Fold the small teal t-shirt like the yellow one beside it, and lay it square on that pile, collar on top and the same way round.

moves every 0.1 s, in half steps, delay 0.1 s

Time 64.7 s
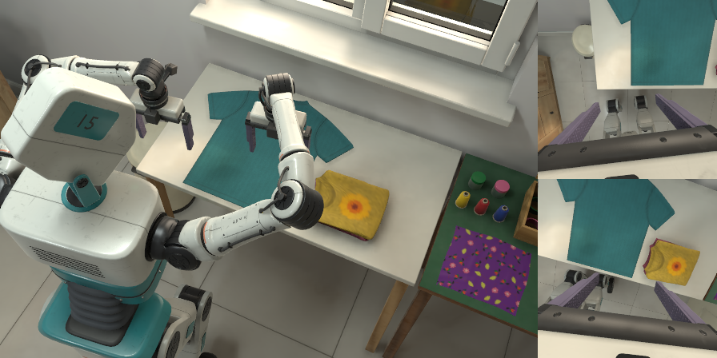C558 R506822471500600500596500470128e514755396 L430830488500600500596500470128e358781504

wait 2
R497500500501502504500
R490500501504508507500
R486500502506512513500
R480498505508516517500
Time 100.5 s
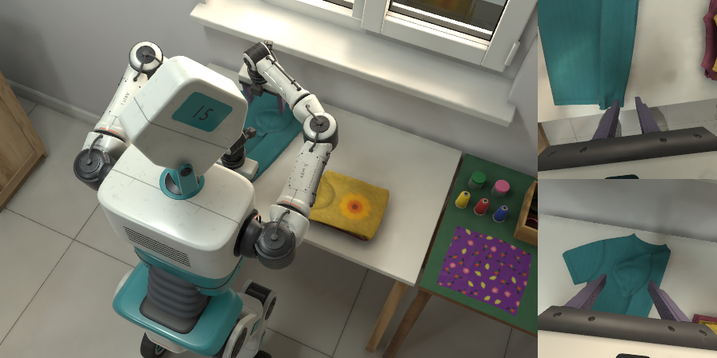C558 R497861543507598516591500458096e532795468 L476876472500600500591500458035e421786519

L500530500
L500522500
L500512500
L501504499
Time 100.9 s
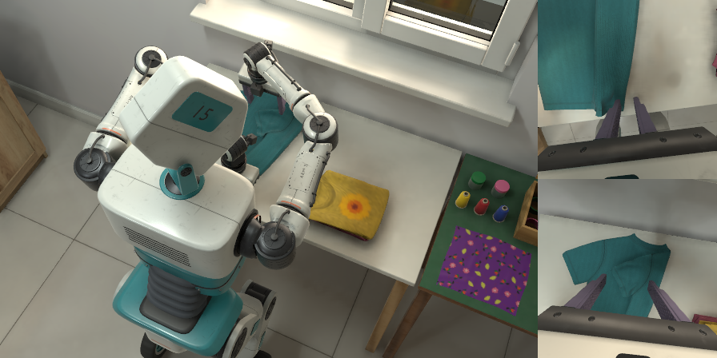C558 R497861543507598516591500458096e532795468 L476882472500600500591500458029e423790519

L504504496
L509504495e507494496
L513502494e513496494
L516502491
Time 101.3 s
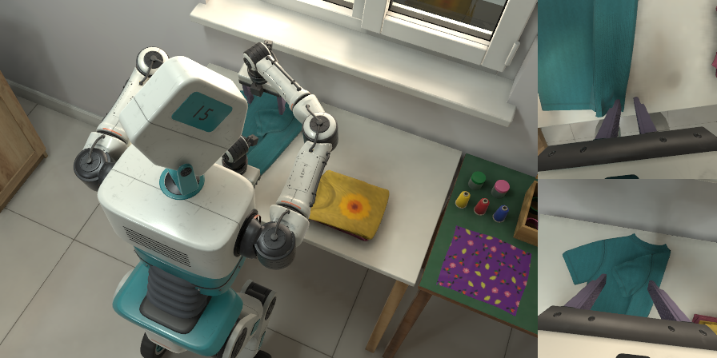C558 R497862543508598516591500458096e532795468 L477883472500600500591500458030e424789519

L520504490
L522502488
L526502487
L528502486
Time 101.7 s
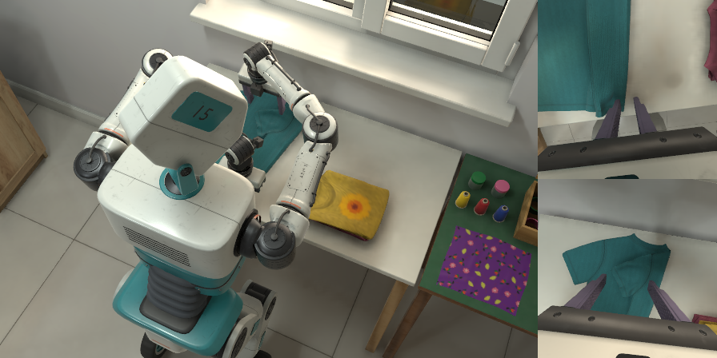C558 R497861543508598516591500458096e532795468 L481883470499600500591501458030e429789517

L528502486
L526502484
L526502484
L526502487
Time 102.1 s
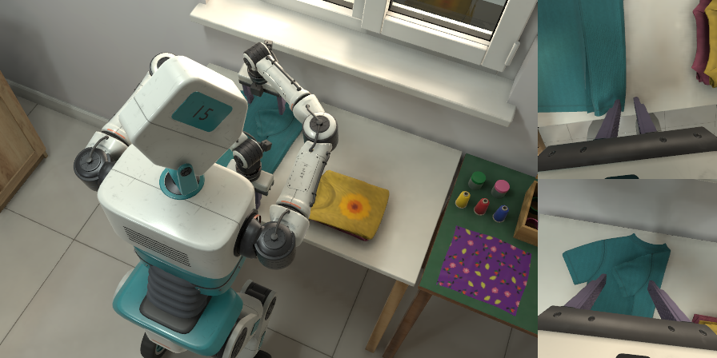C558 R497861543508598516591500458096e532795468 L486883467499600500591501458030e434791514

L525502489
L525502489
L522502488
L519502488
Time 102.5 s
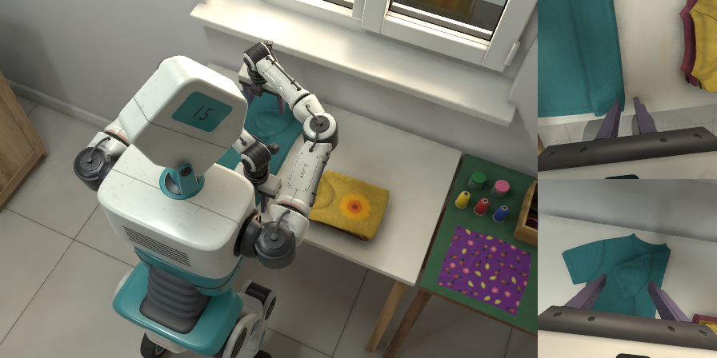C558 R497861543508598516591500458096e532795468 L491883464499600500591501458030e438792512

L516502491
L513502494
hold
hold
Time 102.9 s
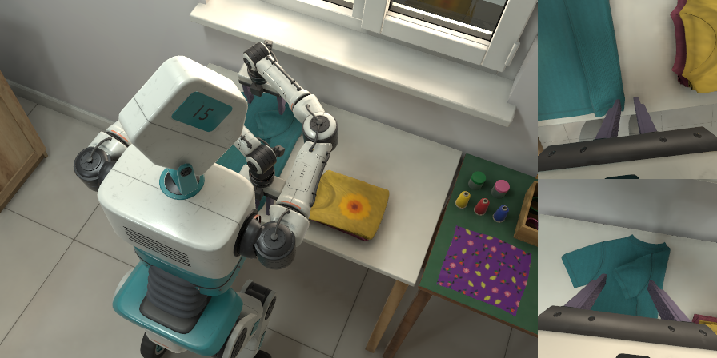C558 R497861543508598516591500458096e532795468 L495883463499600500591501458030e441793510

hold
R512498492 L501492499
R524496484500500500497 L500478500
R531494478499500501500 L493462504e486472505
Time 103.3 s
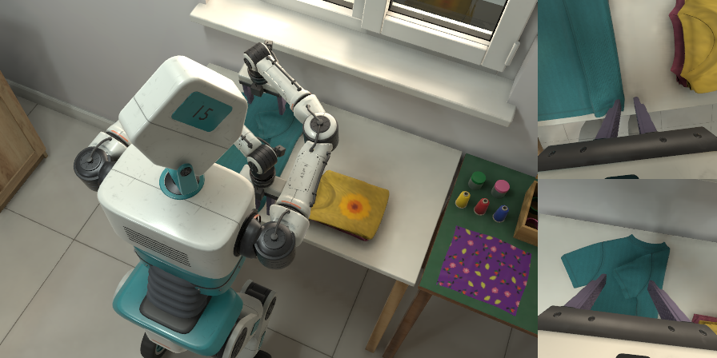C558 R498861542508598516591500458096e533795468 L495882463500600500591500458029e441792510

R534496472 L484452506
R536494465 L478460509500498500500
R536494460497500500500 L472476511
R535494455496500501494e546488467 L462482515500496500500
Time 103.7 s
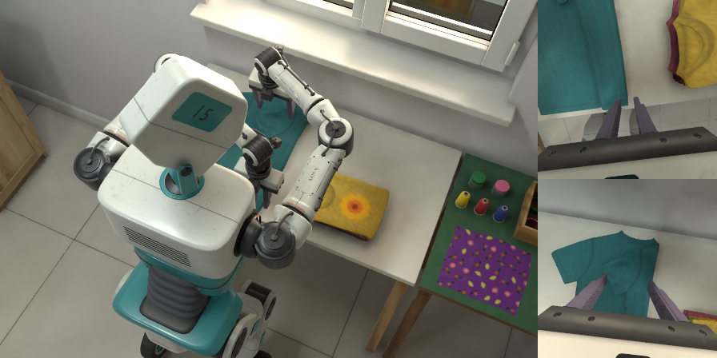C558 R505860536507599516591500458093e542794463 L492873464500600500591500458029e437787511

R533494449496500501491 L455478522500496500500
R527494441 L446476527500494500500
R521492436497500500496 L440476529500494503500
R515494433496500501500 L433476533500494503500
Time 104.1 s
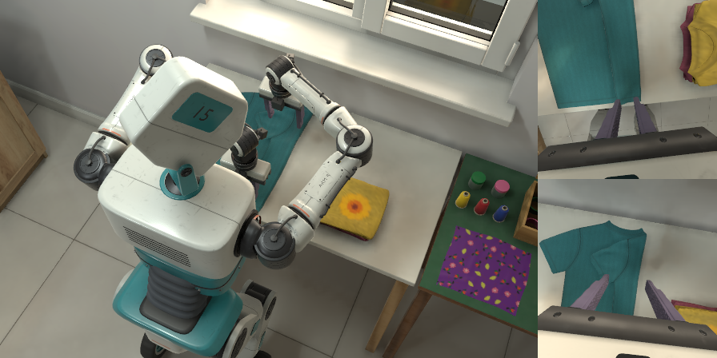C558 R512859525507599514591500458084e553792455 L483869468501600500592499461029e427784516

R508494431496500501495 L427476538500494500500e415480522
R498496429496502501500 L424476547500492500500e403482520
R488496427496502501496 L421478552500492503500e396490515
R479498428496500501500 L420482558500490503500e388498509
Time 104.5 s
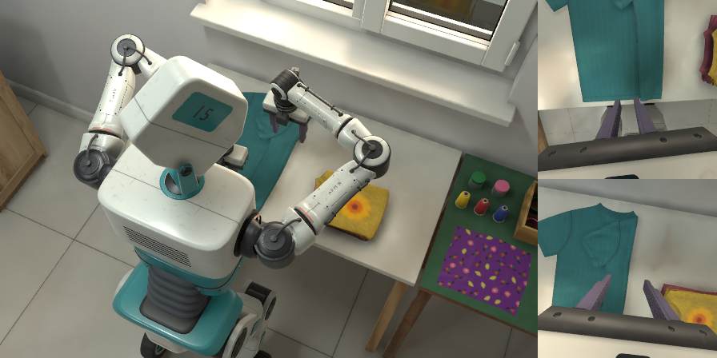C558 R514857510506599512591500458075e561791447 L467863477501600500594499466029e408780521

R468498432496500501496 L423484564501490501500
R460498437494500503500 L425488569501492501500
R451500442494500503495 L431490575500492503500
R442504447 L440494580500490503500
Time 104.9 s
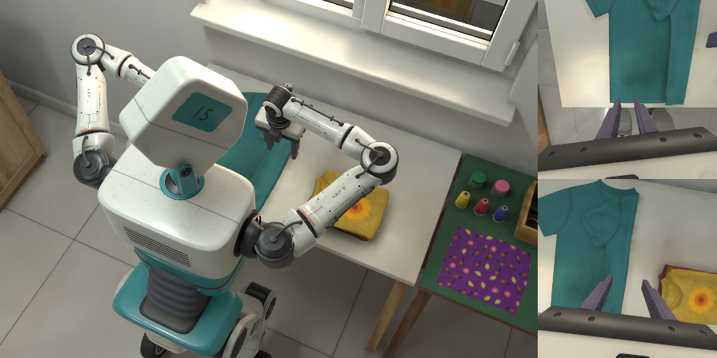C558 R508857495505599510590500457067e564790443 L450860490501600500596499472029e382781522

R435506454496500501496e476490527 L449498584501490501500
R427508463e464488538 L460504587501490501500
R422510470497500503495 L470506589501488501500
R419512478497500503500 L482510588501488501500
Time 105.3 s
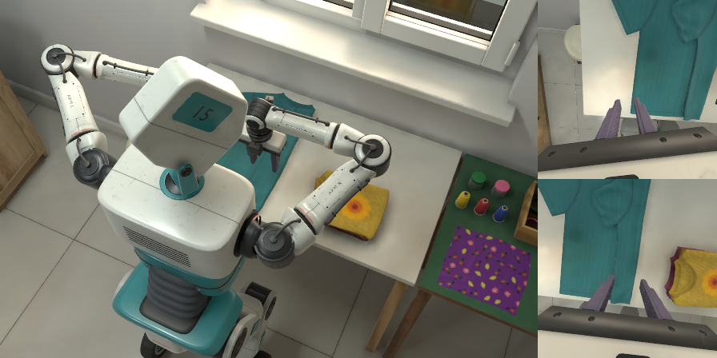C558 R494858485504600508590499457058e559788448 L439859508501600500598499480029e364786517

R417512485496500504496 L494514589501490501500e499506501
R417514494 L505516590501490501500e515502508
R418518501497500503496 L514518587503490500500e523502511
R419520505 L524522583503490500500
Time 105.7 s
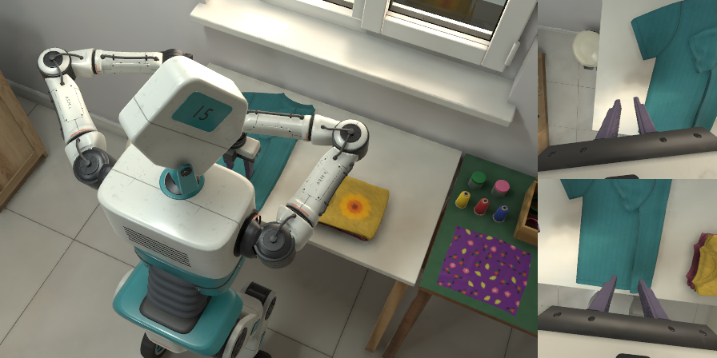C558 R476861482503600506590500457049e547788459 L437862527500600499599500488029e363788517

R423522510497498503496 L531524580501490499500
R431524513 L536524573501490499500
R437524516499500501496 L539524567503492500500
R444524515499500501500 L542524562503492500500
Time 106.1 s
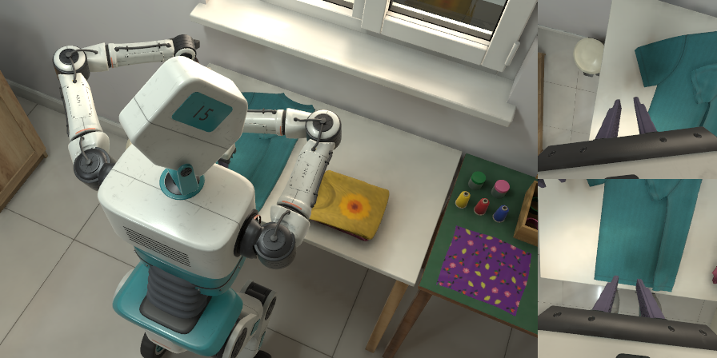C558 R459865484502600503591499458041e532791468 L442867545500600499600500495029e371791521

R450524516498500504497 L542526556501492499500
R458526516 L540526548501492499500
R465526515499500501500 L536524540501492499500e546508507
R472526511 L531522531501492499500
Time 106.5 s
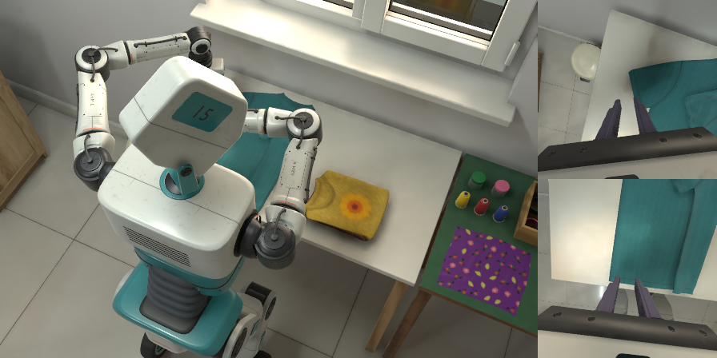C558 R448871487501600502591500458034e521796472 L450872557500600499600500501029e384794525

R478524509499500501495 L525520528503494500500
R485522508 L520518522503496500500
R490520507 L515516516501496499500
R493518504 L511514512501496499500
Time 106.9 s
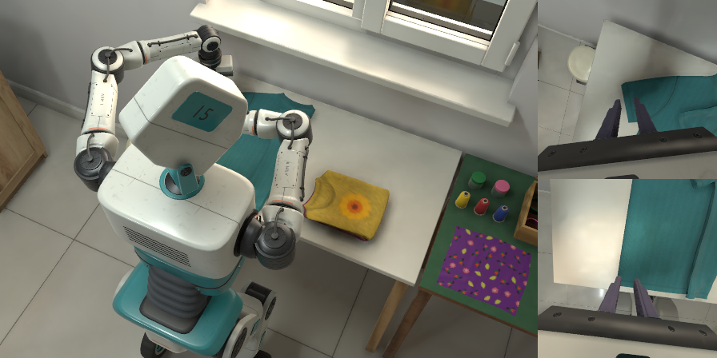C558 R443876489501600500591499458029e516799473 L456877563500600500600501506029e392797526

R497514503 L508512509501496499500
R500508500499500501500
R500504500
L500500500
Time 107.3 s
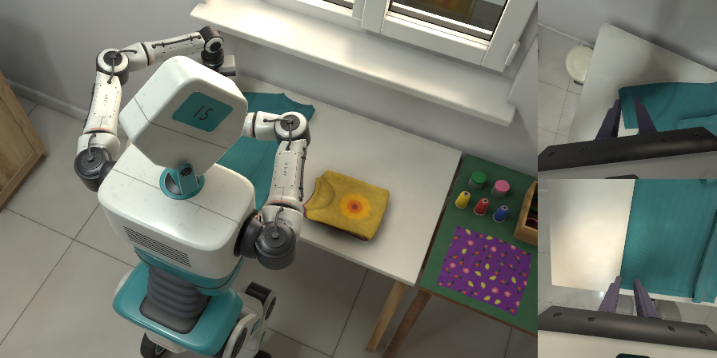C558 R442879490500600500591500458029e515801473 L457879565500600500600500509029e395798526

hold
hold
R500502500 L500502500
R500506500 L500506500
R500510500 L501510499
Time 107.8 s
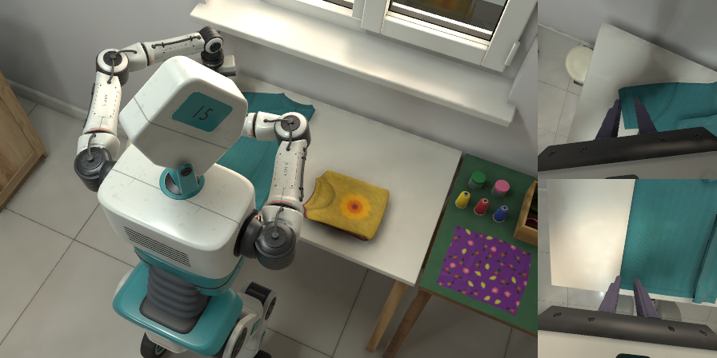C558 R442880490500600500591500458029e515801473 L457880565500600500600500509029e394798526

R500510500 L501512499
R500510500 L500512500
R500512500 L501512501
R500510500e500498500 L503510500
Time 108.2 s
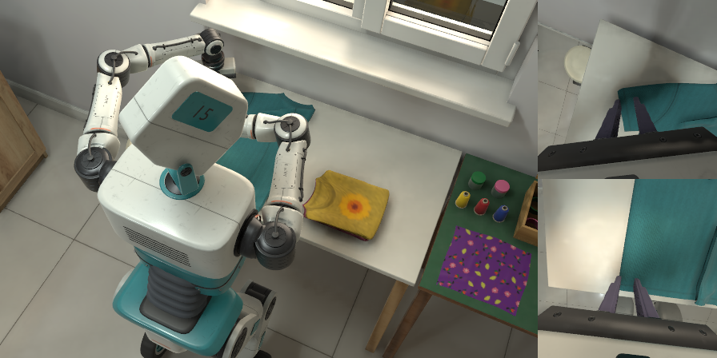C558 R442882490500600499591500458029e515803473 L457882565500600500600500509029e395800526

R500508500500500500497 L501508499
R500506500500500500509 L500506500500500500497
R500504500500500500504 L500504500500500500493
hold
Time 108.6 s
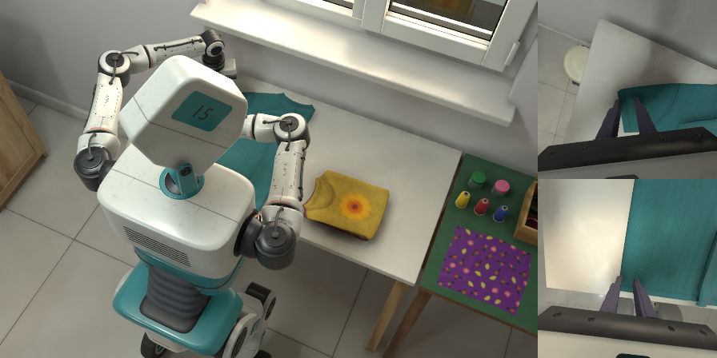C558 R442883490500600500591499458026e514802473 L458883565500600500600500509029e395800526

R503504500501500501492 L503504500500500500490
R506504497500500500490 L504504502
R506504497500500500495 L506506500499500501496
R506506497 L506504500
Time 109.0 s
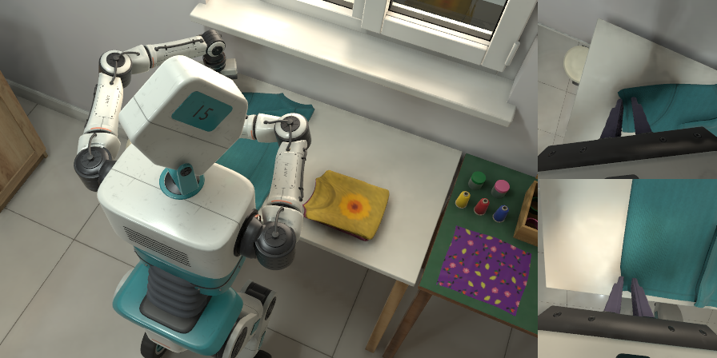C558 R443883489500600500590500457015e515802473 L459883565500600500600500509016e396800526

R506506497500500500497 L506504500500500500495
R506504497
R506504497500500500497 L503506500499500499497
R506506497 L506504500
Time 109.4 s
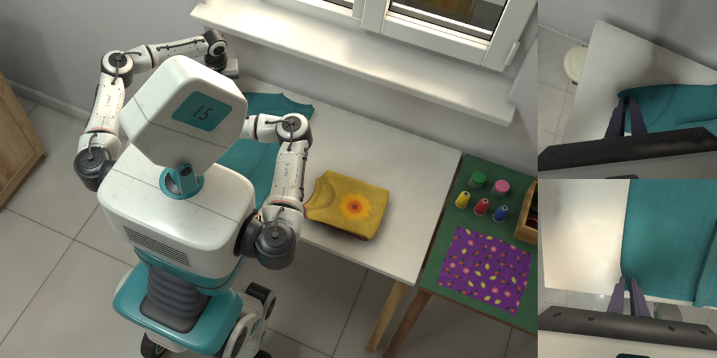C558 R444883489500600500590500457008e516802473 L459883565500600500600500509007e397800526

R506506497500500500495 L506504500500500500495
R507504496 L506506500
R506506497 L506504500
hold
